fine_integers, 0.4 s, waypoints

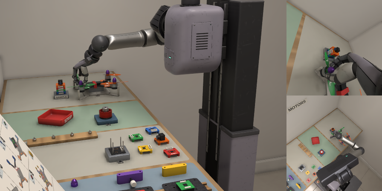R 357 -432 73, 0 0 -100, 70 -71 0, 19, tips 13 23 104, 20 55 105, 6 55 105, -8 34 55. Base. Camera 571 1147 523, -28 -91 -31, -95 30 -1
35709,-43235,7326,29035,11955,-7,1938,1323,2335,10440,2016,5548,10518,565,5516,10478,-835,3379,5545,0,0,0

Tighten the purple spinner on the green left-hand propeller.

35751,-43190,7276,29080,11889,-43,1846,1486,2340,10435,2014,5556,10517,568,5524,10475,-835,3379,5556,-31,-31,-1
